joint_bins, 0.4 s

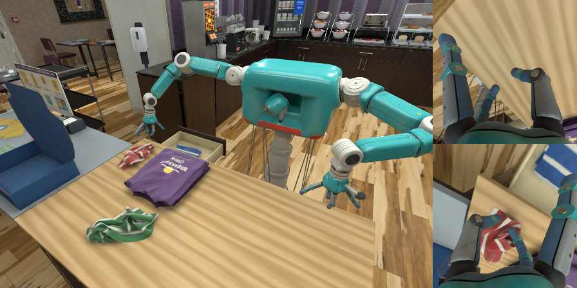R joints 20 101 -68 75 -57 37 74, 281 -744 876, 18 -8 -98, 29 96 -2, 21, tips 0 -17 123, 96 0 108, 0 17 123, -96 0 109. L joints 61 67 -65 111 -97 84 68, 422 293 959, 0 0 -100, 98 19 0, 33, tips 0 23 123, 91 0 113, 0 -23 123, -96 0 108. Torso joints 508. Base. Camera 1112 249 1590, -71 -44 -55, -51 86 -2

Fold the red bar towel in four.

136 100 126 98 121 122 157 43 128 128 128 128 128 128 128 128 128 128 128 128 128 128 128 128 128 128 128 65 128 128 128 128 128 128 128 128 128 128 128 128 128 128 128 128
